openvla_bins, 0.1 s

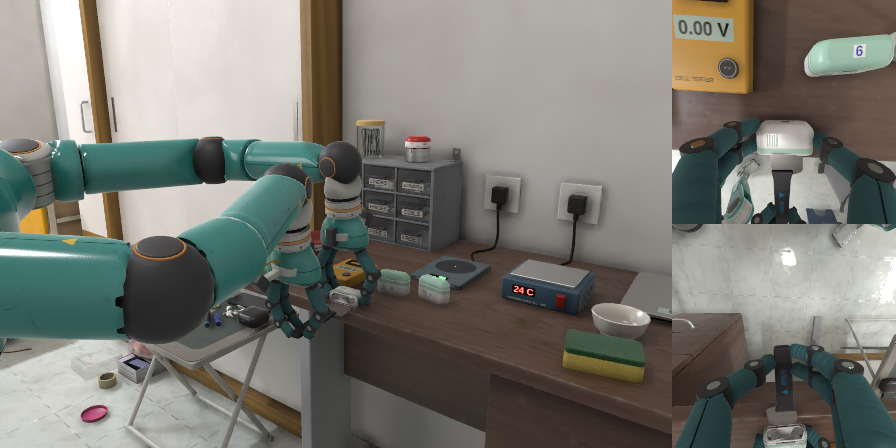R -57 165 808, 6 92 39, -82 -18 55, 13, tips 0 -17 145, 12 13 146, -12 14 146. L 21 122 905, 6 94 32, 79 15 -59, 54, tips 0 37 145, 12 -33 146, -12 -34 146. Camera 365, 0 -97 -25

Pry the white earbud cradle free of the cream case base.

129 129 128 129 128 127 0 128 128 128 128 128 128 128 128 128 128 128 128 128 128 128 79 128 128 128 128 128 128 128 128 128
